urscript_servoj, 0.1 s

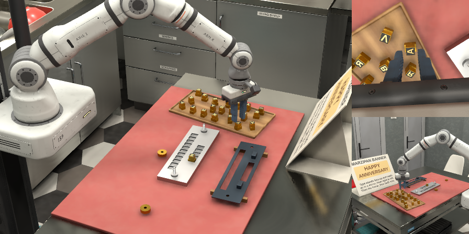R joints -29 54 75 0 51 -119, 637 316 938, 1 0 -100, -52 -85 0, 23. Torso joints 587. Base. Camera 1153 -1273 1982, -36 77 -53, 91 41 -2
servoj([-0.5031, 0.9363, 1.3126, -0.0084, 0.8887, -2.0837])
rq_move(201)
set_torso([0.587])
set_base([0.000, 0.000, 0.0000])

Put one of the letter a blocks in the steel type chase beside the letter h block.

servoj([-0.5038, 0.9441, 1.3138, -0.0083, 0.8794, -2.0822])
set_base([0.000, 0.000, 0.0001])
